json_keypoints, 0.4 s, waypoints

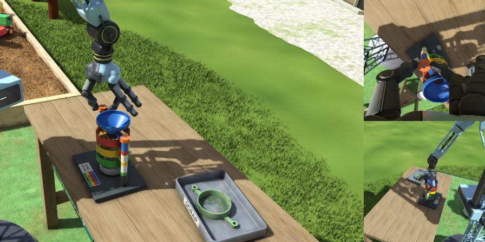R 305 451 987, 0 0 -100, 87 49 0, 29, tips 0 -28 176, 30 122 159, 0 24 178, -30 118 163. Base. Camera 1096 -392 1652, -41 75 -52, 83 54 12
{"arm": {"points": [305.0, 450.8, 1106.9, 284.2, 439.2, 986.8, 326.6, 462.8, 987.0], "thumb": [0.0, -27.8, 175.7], "index": [30.3, 121.6, 159.5], "middle": [0.0, 24.1, 178.0], "ring": [-30.3, 117.7, 163.2]}, "base": [0.0, 0.0, 0.000]}

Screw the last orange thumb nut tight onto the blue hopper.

{"arm": {"points": [305.4, 451.9, 1107.0, 295.1, 424.9, 987.0, 316.3, 478.3, 986.9], "thumb": [0.0, -33.1, 175.8], "index": [30.3, 121.9, 159.1], "middle": [0.0, 27.9, 177.9], "ring": [-30.3, 120.3, 160.9]}}
